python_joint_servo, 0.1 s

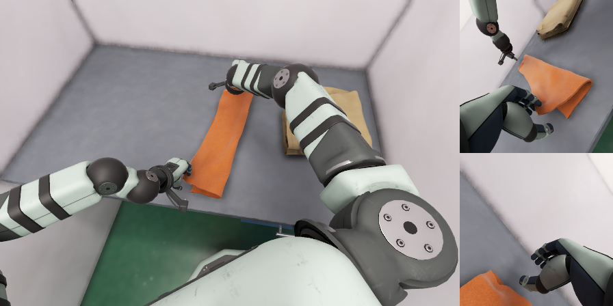R joints 87 19 40 45 30 30 -17, 729 -360 894, 36 -24 -90, 76 -49 43, 33, tips 13 16 105, 17 62 105, 3 62 105, -10 63 103. L joints 75 27 86 118 53 40 -62, 404 -20 900, 1 0 -100, -70 72 -1, 36, tips 13 -15 104, 18 -63 105, 4 -64 105, -10 -64 102. Torso joints 794. Base. Head -26 60. Camera 116 -30 1510, 44 -22 -87, -44 -90 0
right.servo_j([1.516, 0.329, 0.691, 0.785, 0.520, 0.518, -0.289])
right.gripper.move(0.033)
right.move_thumb(0.013, 0.016, 0.105)
right.move_index(0.017, 0.062, 0.105)
right.move_middle(0.003, 0.062, 0.105)
right.move_ring(-0.010, 0.063, 0.103)
left.servo_j([1.313, 0.471, 1.507, 2.058, 0.928, 0.700, -1.077])
left.gripper.move(0.036)
left.move_thumb(0.013, -0.015, 0.104)
left.move_index(0.018, -0.063, 0.105)
left.move_middle(0.004, -0.064, 0.105)
left.move_ring(-0.010, -0.064, 0.102)
torso.move(0.794)
base.move(0.000, 0.000, 0.000)
head.move(-0.451, 1.051)

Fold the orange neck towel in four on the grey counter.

right.move_thumb(0.013, 0.017, 0.105)
right.move_middle(0.004, 0.062, 0.106)
left.servo_j([1.342, 0.429, 1.517, 2.062, 0.978, 0.690, -1.013])
left.move_index(0.018, -0.064, 0.105)
left.move_middle(0.004, -0.063, 0.105)
